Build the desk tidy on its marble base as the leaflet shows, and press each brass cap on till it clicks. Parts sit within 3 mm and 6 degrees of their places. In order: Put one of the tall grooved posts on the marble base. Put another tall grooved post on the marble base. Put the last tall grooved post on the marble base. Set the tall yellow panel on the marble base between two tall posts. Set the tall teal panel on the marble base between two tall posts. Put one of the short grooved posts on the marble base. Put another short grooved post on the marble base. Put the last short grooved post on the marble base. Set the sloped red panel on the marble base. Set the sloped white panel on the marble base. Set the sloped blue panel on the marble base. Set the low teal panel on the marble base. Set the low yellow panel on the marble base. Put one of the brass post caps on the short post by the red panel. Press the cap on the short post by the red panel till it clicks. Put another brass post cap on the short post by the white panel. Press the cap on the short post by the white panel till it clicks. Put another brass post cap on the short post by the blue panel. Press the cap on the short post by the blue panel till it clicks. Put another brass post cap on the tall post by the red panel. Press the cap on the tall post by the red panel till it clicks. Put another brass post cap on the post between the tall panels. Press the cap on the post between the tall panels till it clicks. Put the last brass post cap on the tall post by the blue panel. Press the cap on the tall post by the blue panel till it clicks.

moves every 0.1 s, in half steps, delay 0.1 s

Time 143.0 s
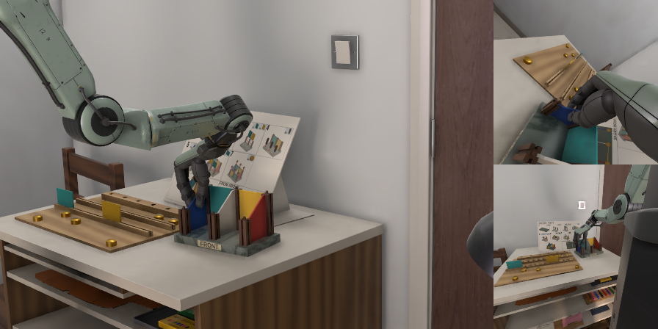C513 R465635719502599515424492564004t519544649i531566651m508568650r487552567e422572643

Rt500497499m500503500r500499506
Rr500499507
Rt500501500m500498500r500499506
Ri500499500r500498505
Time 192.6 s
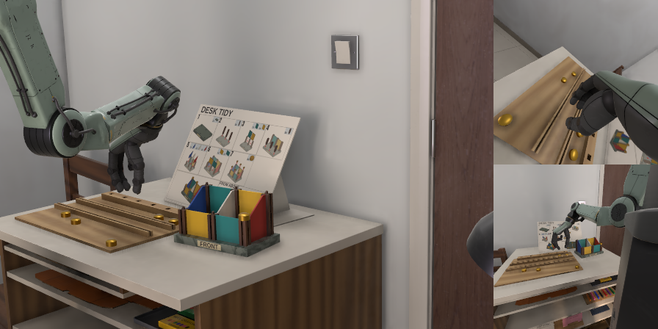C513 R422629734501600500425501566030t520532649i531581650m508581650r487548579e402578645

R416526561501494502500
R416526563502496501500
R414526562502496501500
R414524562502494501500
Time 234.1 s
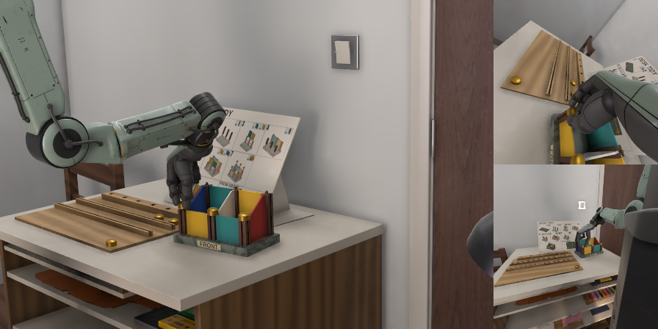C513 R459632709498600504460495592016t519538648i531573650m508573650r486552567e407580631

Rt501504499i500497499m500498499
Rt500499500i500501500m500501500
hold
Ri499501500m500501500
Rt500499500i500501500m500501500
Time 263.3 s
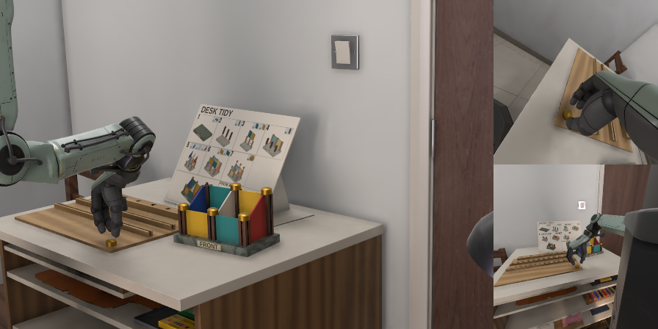C513 R416645700500600500444500583029t519532648i530580650m509581650r487548580e382583613

R501524502
R501528502t500501500i501498500m500499500
R500522500t500504500i501495500m500496500
R499514498i500495500
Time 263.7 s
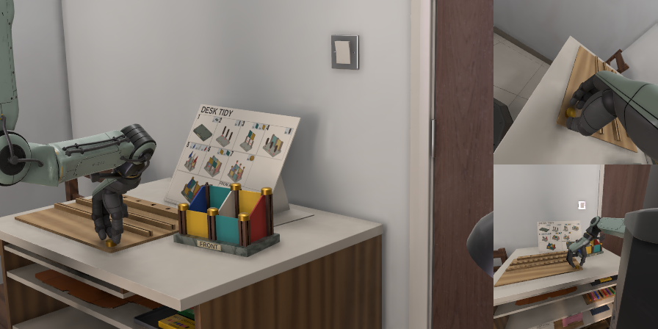C513 R416650701500600500444500583029t519532648i530580650m509581650r487548580e383584613

Ri500495500m500495500
Rt500503500i500495500m500495500
R500504500t501500500i500499500
Rt500499500m500495500
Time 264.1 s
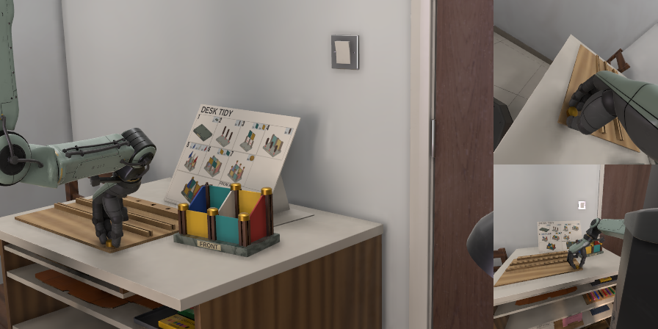C513 R416651701500600501444500583021t519535648i531575650m508575650r487548580e383583613

Rt500501500i499498500m499500500
Rt501508499i499494499m499498499r500500498
Rt502515497i499492498m499495498r500500496
Rt502519495i499490497m500493497
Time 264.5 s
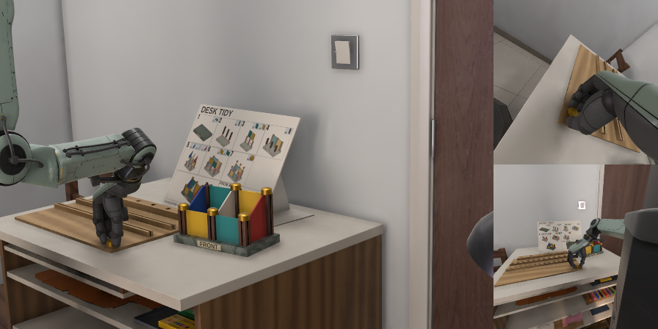C513 R416651701500600501444500583019t519535649i531574650m508573650r487548579e383584613

R499502498t502517495m500493497r500500496
R499494498t502518495i498489497m500492497r500500497
R499482498r500500497
R505464503r500501497
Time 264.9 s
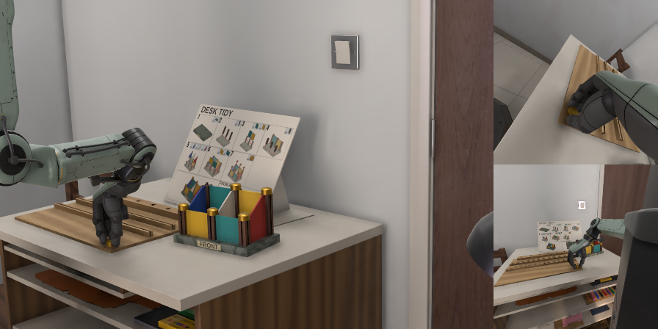C513 R416651701500600500444500583016t519537648i531573650m508572649r487548574e382584613

R515452508
R532444516500502500500i498489496r500501497
R548440524498506501500
R563446530498506501500t501518495r500501497
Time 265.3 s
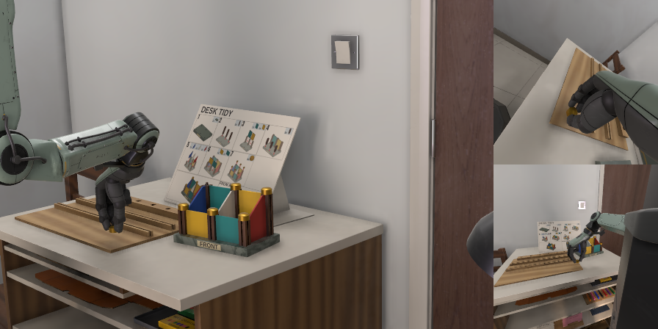C513 R420641702500600501444500583016t519537649i531573651m508572649r487549571e384584615

R574456535500506500500
R584460541500508500500
R589458543499510498500r500501499
R589458543499510498500
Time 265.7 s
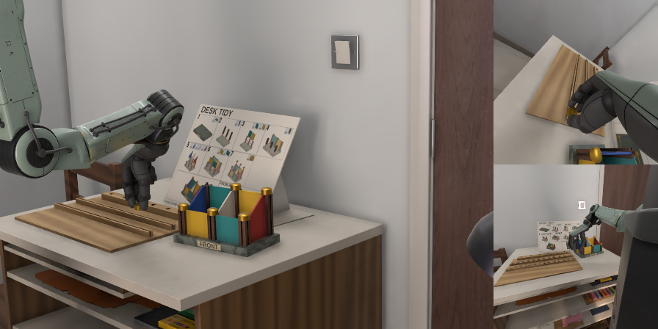C513 R435631710500600500449500586016t518537649i531572650m508572649r487550568e395582626

R589460541500508500500
R584460541500508500500
R582462539501508498500
R577470536501508498500
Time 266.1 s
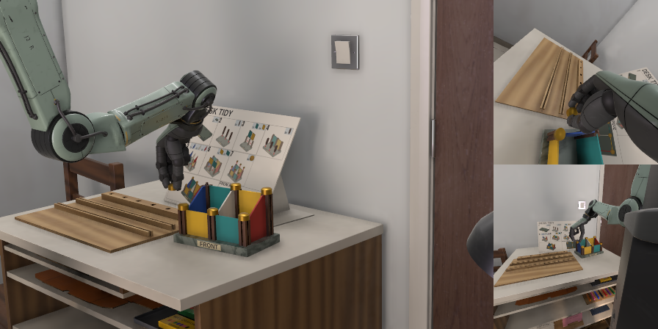C513 R455622719500600500455500589016t518537649i531572650m508572649r487551568e410578638

R568482533499508498500
R551494525499506498500
R534504517
R517510508502502499500
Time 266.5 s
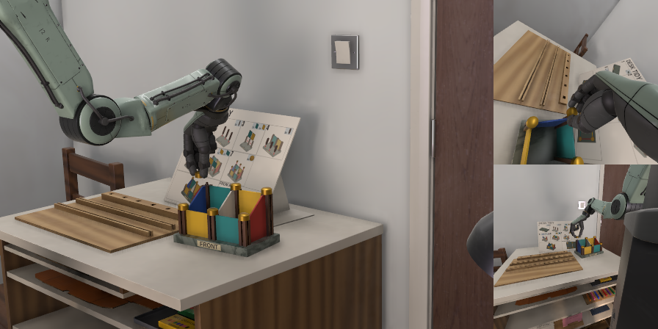C513 R470618727500600500459500591016t518537649i531572650m508572649r487551568e421572646

R504510501
R499506498
hold
R500502500
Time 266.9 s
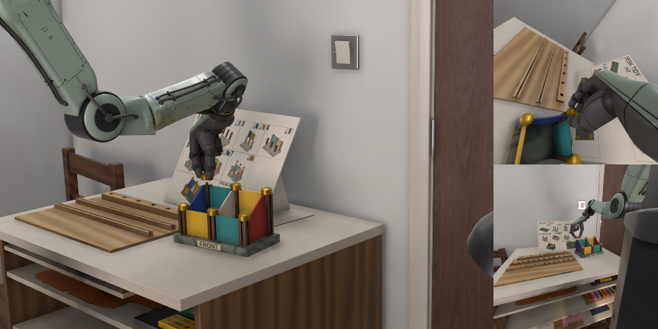C513 R472620728500600500460500592016t518537649i531572650m508572649r487551568e423571647

hold
hold
hold
R500502500496500499500
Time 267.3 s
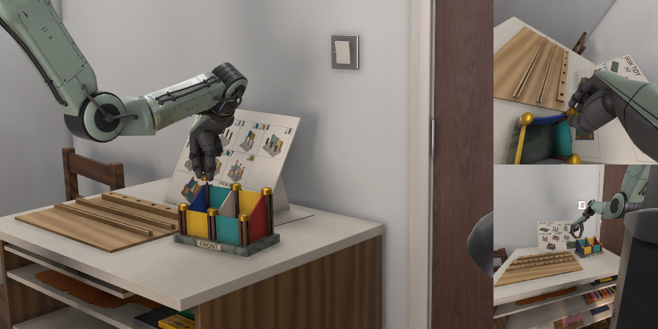C513 R472620728500600500460500592016t518537649i531572650m508572649r487551568e423571647

R501508502493500498500
R501510504
R501510502
hold
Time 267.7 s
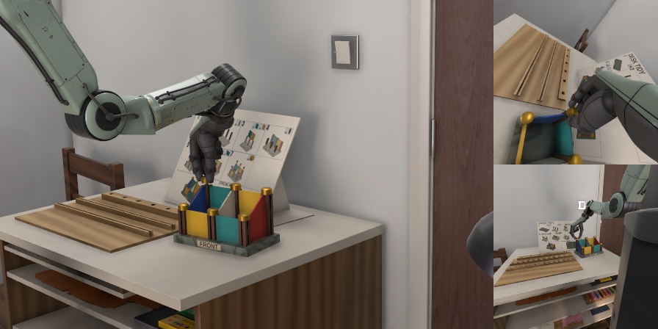C513 R472622728501600497460503592016t518537649i531572650m508572649r487551568e423570648

hold
hold
hold
hold
R500504500
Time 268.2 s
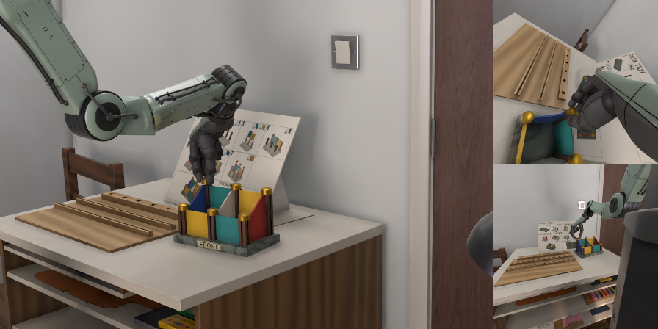C513 R472622728501600497460503592016t518537649i531572650m508572649r487551568e423570648

R500506500t502514496i498492498m500495498
Rt501505499i499497499m500498499
Rt500499500i500501500m500501500
hold
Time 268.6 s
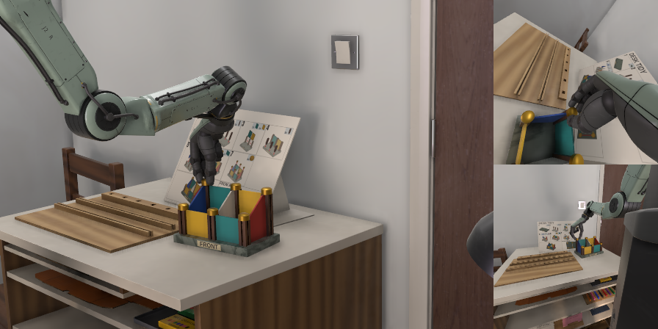C513 R472623728501600497460503592017t518536649i531573650m508572650r487551568e423570648

Ri500501500m500501500
Rt500499500m500501500
Rt500497500i500503500m500503500
Rt500496500i500504500m500504500
hold
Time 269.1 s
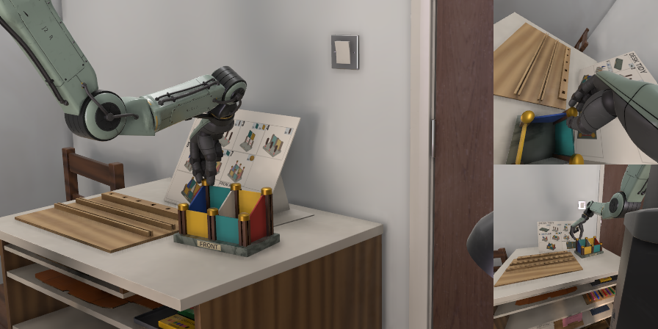C513 R472623728501600497460503592023t518533649i531575650m508575650r487551568e423570648

Rt501500500r500498505
R500498500t501505499i499496499m500498500r500497512
R501492498t501503499i499497499m501500500
R501486496t501507499i499496499m500498499r500499506
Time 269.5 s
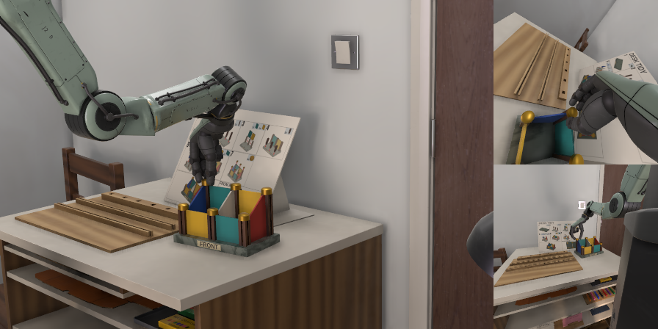C513 R472623728501600497460503592023t519534649i531576650m508577650r487548576e423570648

R501488496t500501500i500499500m500499500r500500502
Rt500503500m500497500
Rt500501500i500499500m500499500
Rt501508498i500496499m500497499r500501497
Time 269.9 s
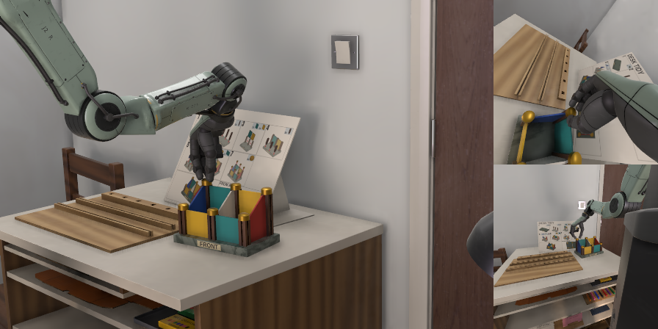C513 R472621727501600497460503592018t519537648i530574650m508575650r487548580e423570648

Rt500501500i500498500m500498500r500501500
Rt500502501i500497501m500496501r500500501
Ri500497501
Rt500502501m500496500
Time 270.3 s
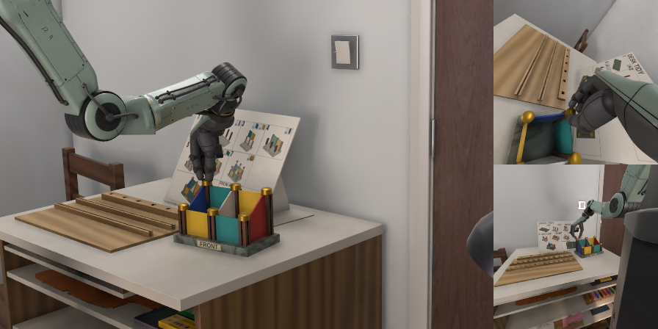C513 R472621727501600497460503592012t520540648i530571650m508572650r487549579e423570648

Rt500501499i500498499m500499499
R500502500t501507497i500496498m500496498r500500498
R500510500t501511496i499495498m500495497r500500496
R500516500t500504499i500499499m500497499
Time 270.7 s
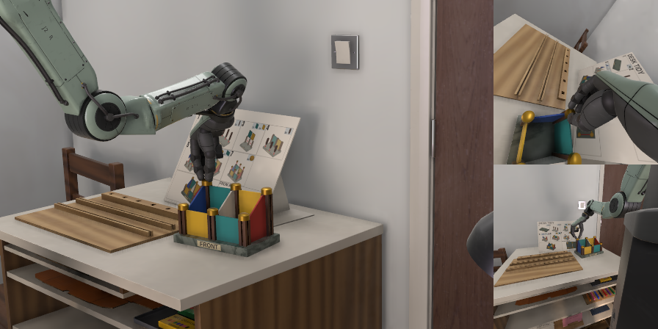C513 R472621727502600498460503592006t520543647i531567649m508570650r487548579e423570648

R499524498t500503500i500499500r500500496
R499532498t500504499r500500497
R499540496t500503500r500501497
R499546496t500502500
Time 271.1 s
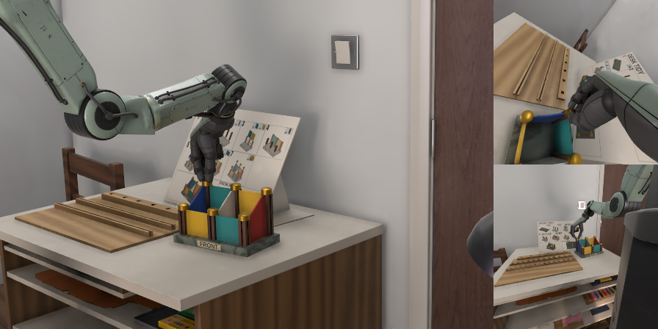C513 R473622728502600499460502592006t520544647i531567649m508571650r487549574e423570648

R499548496i499499500r500501500
hold
hold
R499522496t500501500m500499500
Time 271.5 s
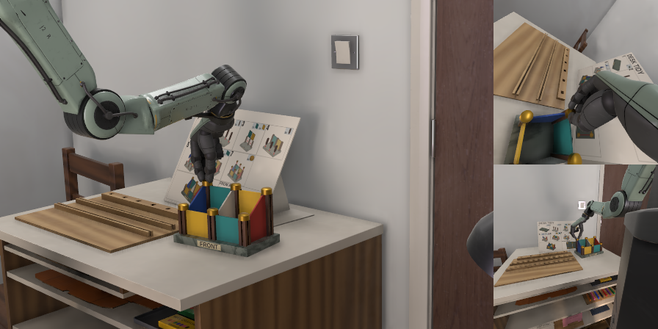C513 R473622728502600499460502592006t520544647i530567649m508570650r487550573e424570648

R498498494t501500500i501500500m501500500
R496490495t500499500m500501500r500500499
R493484491t500501500m500500499
R484470482t500499500
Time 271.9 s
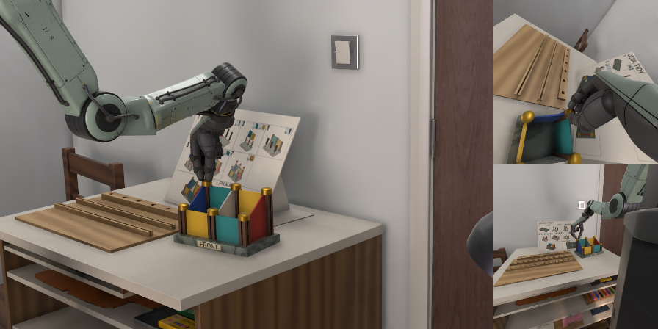C513 R472621727501600497460503592007t520543647i531568649m509571650r487550573e423571648

R477458471t500497500i500505500m500503500r500499502
R474446466t500491501i500509501m500507501r500499504
R471436463t500488501i500513500m500510500r500499505
R471438465t500486501i500513501m500511500r500500504
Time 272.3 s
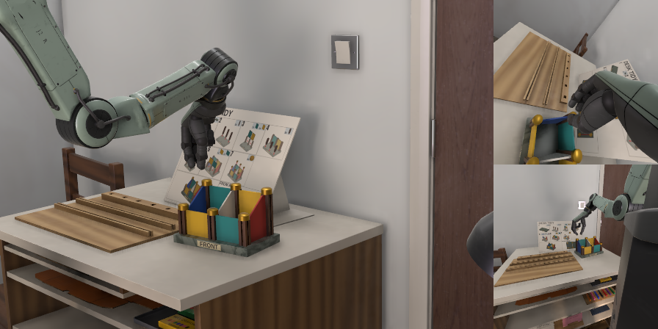C513 R467610721502600498460503592017t520538648i531574650m509576650r487549576e419573644

R472446466t500487501i500512500m500511500r500500503
R480458474t500487500i500512500m500511500
R487472483t500488500i500511500m500511500
R493488491t500492500
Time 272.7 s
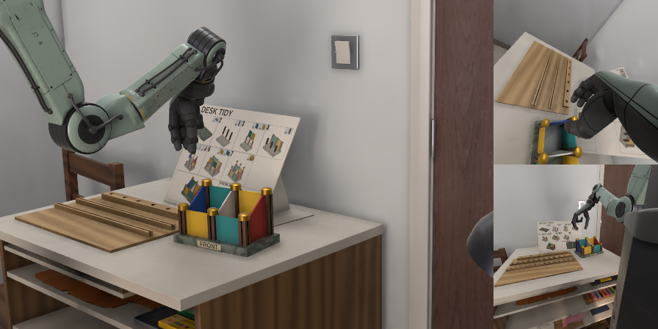C513 R462599714502600498460503592048t520522649i531589650m509590650r487549579e416575641

Rt500497500
hold
R500498500
hold
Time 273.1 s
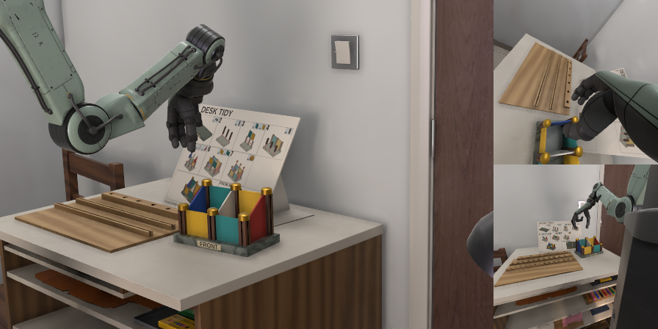C513 R461598714501600498460503592059t519517648i531595650m509595650r487549579e416575640

hold
hold
hold
hold
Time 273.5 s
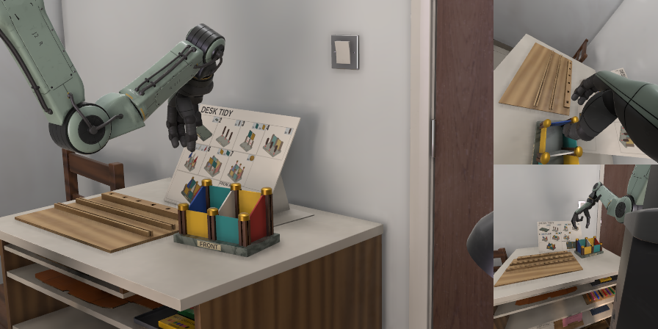C513 R461598714501600497460503592059t519517648i531595650m509595650r487549579e416575640

hold
hold
hold
hold
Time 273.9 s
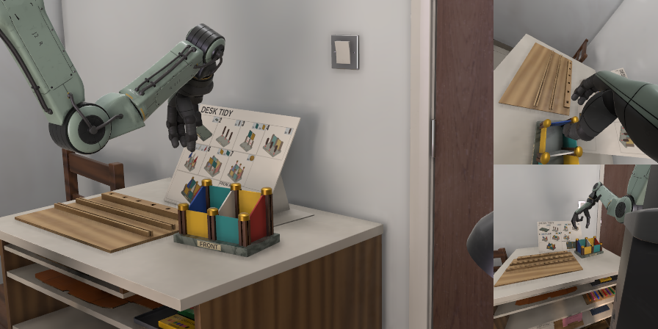C513 R461598714501600497460503592059t519517648i531595650m509595650r487549579e416575640

done
